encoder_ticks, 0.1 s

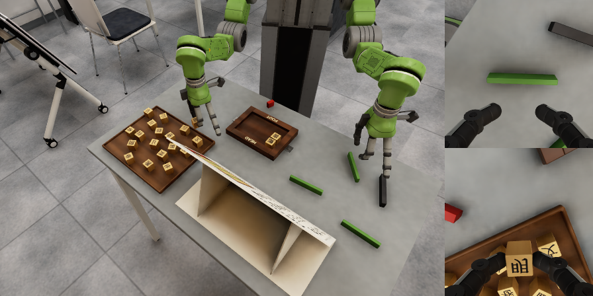R joints 7 -16 49 85 105 164 58, 443 -246 82, 0 -1 -100, 77 63 0, 126, tips 18 -104 128, 18 104 128, -18 19 147, -18 -19 147. L joints 11 -15 64 65 118 151 -59, 476 271 94, 0 0 -100, 97 24 0, 126, tips 18 104 128, 18 -104 128, -18 -25 147, -18 25 147. Torso joints 757. Base. Camera 1099 54 782, -60 -22 -77, -26 96 -6
2132,1868,2610,3014,3242,3918,2713,126,18,-104,128,18,104,128,-18,19,147,-18,-19,147,2168,1879,2772,2788,3387,3762,1379,126,18,104,128,18,-104,128,-18,-25,147,-18,25,147,757,0,0,2048

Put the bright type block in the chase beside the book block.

2024,1843,2622,3026,3239,3927,2759,126,18,-104,128,18,104,128,-18,11,144,-18,-11,144,2169,1878,2772,2789,3388,3762,1379,126,18,104,128,18,-103,128,-18,-25,147,-18,25,147,757,0,0,2048
